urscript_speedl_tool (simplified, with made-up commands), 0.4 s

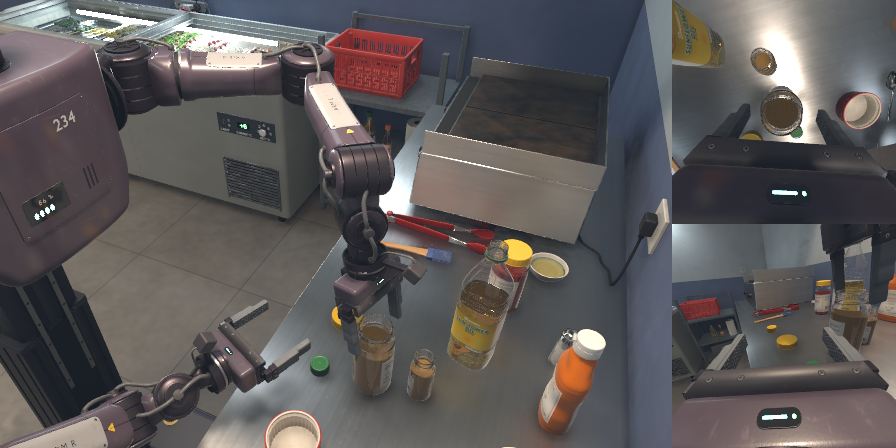R -91 687 580, 74 0 67, 67 0 -74, 110. L 69 645 542, 15 98 -14, -68 0 -73, 96. Camera 1693, 0 62 79, 100 -1 0

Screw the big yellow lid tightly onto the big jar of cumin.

right: speedl(in_tool([0.000, 0.001, 0.000, 0.00, 0.00, 0.00]), a=5)
right: rq_move(0)
left: speedl(in_tool([-0.015, 0.000, 0.102, 0.00, 0.00, 0.00]), a=5)
left: rq_move(32)
